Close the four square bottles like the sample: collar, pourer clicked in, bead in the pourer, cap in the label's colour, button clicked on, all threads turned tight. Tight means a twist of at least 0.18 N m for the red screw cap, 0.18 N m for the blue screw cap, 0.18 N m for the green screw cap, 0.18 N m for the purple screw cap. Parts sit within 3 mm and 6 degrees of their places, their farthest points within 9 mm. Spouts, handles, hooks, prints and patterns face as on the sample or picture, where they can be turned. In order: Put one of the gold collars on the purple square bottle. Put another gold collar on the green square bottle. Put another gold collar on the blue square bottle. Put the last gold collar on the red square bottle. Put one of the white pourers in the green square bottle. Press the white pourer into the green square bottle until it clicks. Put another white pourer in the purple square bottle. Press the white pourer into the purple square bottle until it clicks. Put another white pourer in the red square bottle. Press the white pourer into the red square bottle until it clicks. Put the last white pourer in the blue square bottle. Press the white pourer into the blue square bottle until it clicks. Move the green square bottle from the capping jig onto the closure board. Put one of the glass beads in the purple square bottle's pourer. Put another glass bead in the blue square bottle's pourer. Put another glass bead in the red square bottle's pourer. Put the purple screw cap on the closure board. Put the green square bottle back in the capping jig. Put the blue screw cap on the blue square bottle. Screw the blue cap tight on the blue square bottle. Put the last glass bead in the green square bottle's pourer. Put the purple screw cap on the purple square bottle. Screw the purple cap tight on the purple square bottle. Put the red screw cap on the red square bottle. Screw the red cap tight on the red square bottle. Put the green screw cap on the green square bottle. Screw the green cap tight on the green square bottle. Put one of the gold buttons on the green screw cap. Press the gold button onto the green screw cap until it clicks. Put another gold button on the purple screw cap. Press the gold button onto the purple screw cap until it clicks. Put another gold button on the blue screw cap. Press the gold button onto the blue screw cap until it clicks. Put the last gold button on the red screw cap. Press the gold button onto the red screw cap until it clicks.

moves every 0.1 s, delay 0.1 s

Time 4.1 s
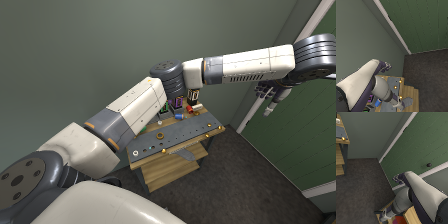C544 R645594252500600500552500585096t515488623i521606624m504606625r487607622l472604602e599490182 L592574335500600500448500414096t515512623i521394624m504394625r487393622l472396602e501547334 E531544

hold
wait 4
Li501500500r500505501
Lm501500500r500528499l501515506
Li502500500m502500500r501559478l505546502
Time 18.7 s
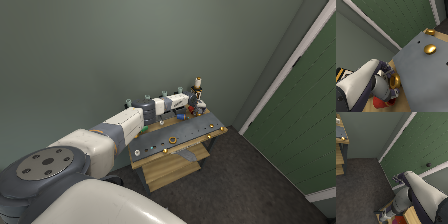C544 R645594250500600500553500585096t515488623i521606624m504606625r487607622l472604602e598490181 L556656409502599516409508459039t515481624i524425626m506429625r490460561l479461555e474587341 E532544

Lr500499497l500499498
L500499499
L502491495
L503481491r500499498l500499499
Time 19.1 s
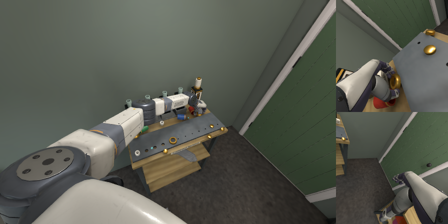C544 R645594250500600500553500585096t515488623i521606624m504606625r487607622l472604602e598490181 L556656408502599516409508459039t515481624i524425626m506429625r490460558l478460553e474587341 E532544

L500466489502500501500e477480512
L495454489503500502500e471473514
L488446492504500502500r500498499l500499499e467470513
L481446495505501502500e467473511
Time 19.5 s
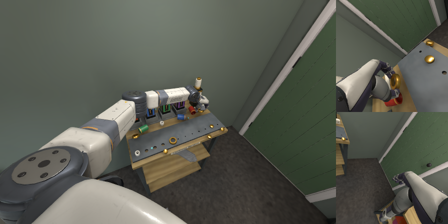C544 R645594250500600500553500585096t515488623i521606624m504606625r487607622l472604602e599490181 L555641404500598519409508459039t515481624i524425626m506429625r490459556l478459552e465580345 E532544

L475447500506501503500e466473508
L471450503506501504500
L468452505506500504500
L465454508507500503500
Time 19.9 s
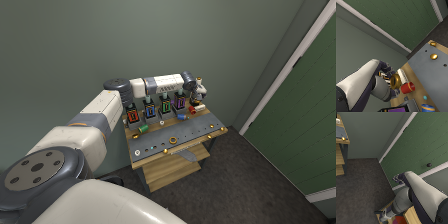C544 R645594250500600500553500585096t515488623i521606624m504606625r487607622l472604602e599490181 L545619405496596528408508461039t515481624i524425626m506429625r490457556l478458551e451569348 E532544

L462459512506501503500
L459463516506501503500
L461477520505500503500e475488496
L466489523504500502500e481493496
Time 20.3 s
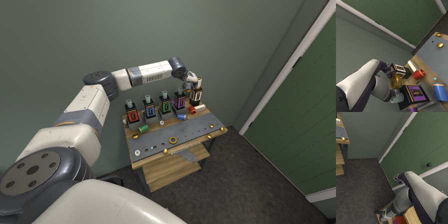C544 R645594250500600500553500585096t515488623i521606624m504606625r487607622l472604602e599490181 L528602410492592537408508462039t515481624i524425626m506429625r490457556l478458551e438562348 E532544

L476501521502500502500e489497497
L487507515501500501500
L495506508501500501500
hold
